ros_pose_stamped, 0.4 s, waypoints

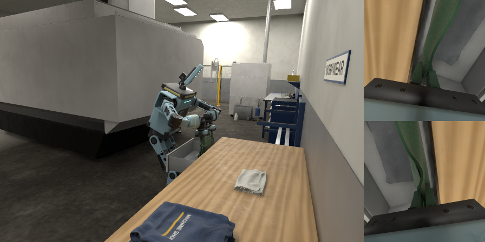R 394 -219 841, 17 -1 -99, 99 0 17, 7. L 403 1 841, 19 0 -98, -98 0 -19, 12. Base. Camera 975 -2084 1449, -38 90 -20, 92 39 2
right_pose: {position: {x: 0.3939, y: -0.2190, z: 0.8407}, orientation: {x: 0.704, y: 0.705, z: 0.058, w: 0.064}}
right_gripper: {position: 0.0073}
left_pose: {position: {x: 0.4029, y: 0.0011, z: 0.8410}, orientation: {x: -0.704, y: 0.704, z: -0.067, w: 0.069}}
left_gripper: {position: 0.0118}
base: {forward: 0.0000, left: 0.0000, turn_left: 0.000}

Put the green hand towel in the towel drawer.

right_pose: {position: {x: 0.3938, y: -0.2191, z: 0.7979}, orientation: {x: 0.705, y: 0.705, z: 0.053, w: 0.057}}
right_gripper: {position: 0.0053}
left_pose: {position: {x: 0.4035, y: 0.0012, z: 0.7984}, orientation: {x: -0.704, y: 0.704, z: -0.062, w: 0.066}}
left_gripper: {position: 0.0063}
base: {forward: 0.0000, left: -0.0002, turn_left: 0.000}
